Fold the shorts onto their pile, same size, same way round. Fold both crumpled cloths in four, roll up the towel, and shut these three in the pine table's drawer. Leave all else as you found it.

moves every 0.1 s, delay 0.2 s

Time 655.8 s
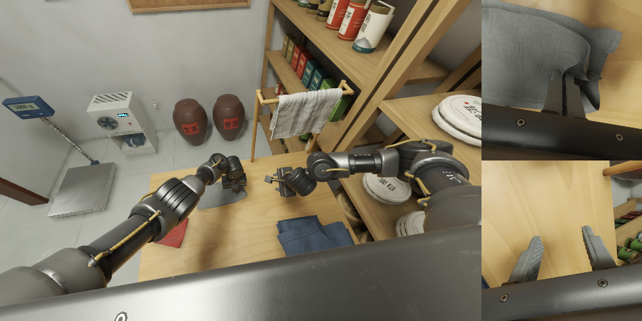C555 R535674345483587547487451586051e610591315 L488705349500600500599500516002e452611296 E491554

L500500500500501500510
hold
L501500500
hold
L501500500
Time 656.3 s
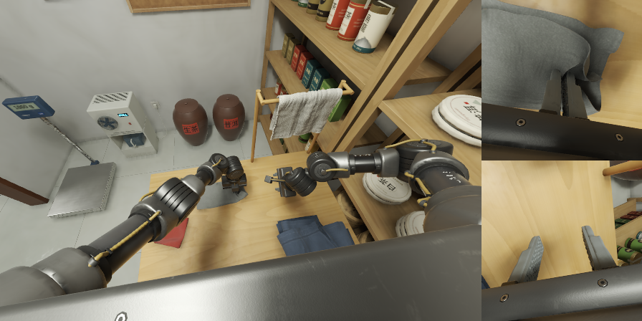C555 R535674345483587547487451586051e610591315 L488705349500600500599500515012e452611296 E491554

hold
hold
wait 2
L499498500500500500538
L498495500
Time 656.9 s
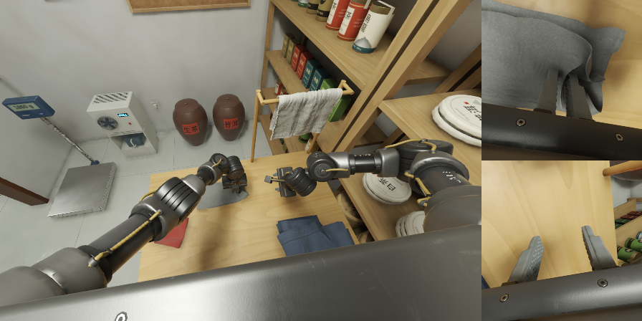C555 R535674345483587547487451586051e610591315 L488705349500600500599500515012e453611296 E491554

L498491499
L497488499500499500500
L497487499
L496487499
